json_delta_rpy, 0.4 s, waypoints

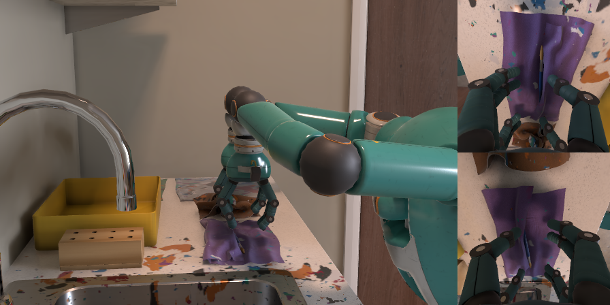R 476 -61 57, 0 1 -100, -100 -1 0, 41, tips 0 -29 145, 12 30 146, -12 30 146. L 478 49 57, 2 0 -100, 100 -1 2, 44, tips 0 32 145, 12 -30 146, -12 -30 146. Base. Camera 637 1159 412, -11 -98 -18, -99 11 -1

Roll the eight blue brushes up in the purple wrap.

{"right": {"position": {"x": -12.5, "y": 0.3, "z": -8.5}, "rotation": {"roll": 0.0, "pitch": 0.1, "yaw": 0.0}, "grip": 0.23, "thumb": {"thumb_x": 0.0, "thumb_y": 5.9, "thumb_z": 0.3}, "index": {"index_x": 0.0, "index_y": -7.1, "index_z": 0.4}, "middle": {"middle_x": 0.0, "middle_y": -7.4, "middle_z": 0.4}}, "left": {"position": {"x": -11.5, "y": 0.5, "z": -8.7}, "rotation": {"roll": 0.0, "pitch": 0.1, "yaw": 0.0}, "grip": 0.26, "thumb": {"thumb_x": 0.0, "thumb_y": -6.2, "thumb_z": 0.0}, "index": {"index_x": 0.0, "index_y": 6.3, "index_z": 0.0}, "middle": {"middle_x": 0.0, "middle_y": 6.3, "middle_z": 0.0}}, "base": {"forward": -0.1, "left": 0.2, "turn_left": 0.0}}
